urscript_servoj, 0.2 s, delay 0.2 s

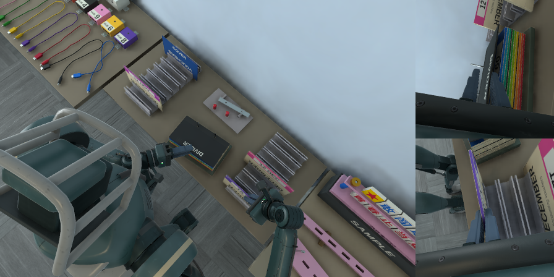R joints 16 63 -12 118 94 -90 126, 364 -265 864, 0 49 -87, 100 -1 0, 5. L joints 0 33 -63 132 -52 -45 159, 347 7 846, 87 -48 -13, -15 0 -99, 20. Torso joints 326. Base. Camera 161 -211 1807, 26 20 -95, 69 -72 4
servoj([0.2707, 1.1032, -0.2074, 2.0632, 1.6382, -1.5630, 2.1914]) # right
rq_move(244) # right
servoj([-0.0041, 0.5812, -1.0919, 2.3093, -0.9035, -0.7796, 2.7809]) # left
rq_move(208) # left
set_torso([0.326])
set_base([0.000, 0.000, 0.0000])

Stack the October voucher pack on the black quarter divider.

servoj([0.4022, 1.1217, -0.1930, 2.0818, 1.7310, -1.6554, 2.2740]) # right
rq_move(255) # right
servoj([-0.0007, 0.6741, -1.0804, 2.3416, -0.7563, -0.5846, 2.7148]) # left
